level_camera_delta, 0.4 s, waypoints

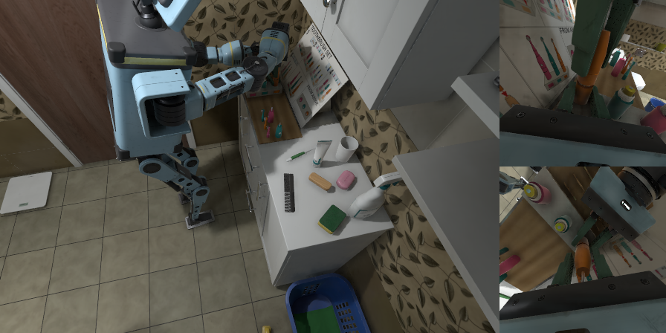R 143 857 1109, 2 100 0, 22 -1 98, 35. L 144 913 1110, 45 21 -87, -89 1 -46, 27. Base. Camera 974, 1 84 55, 100 -1 0

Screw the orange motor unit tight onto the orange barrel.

R500500500499428500488 L500500500500500500473 B500500500
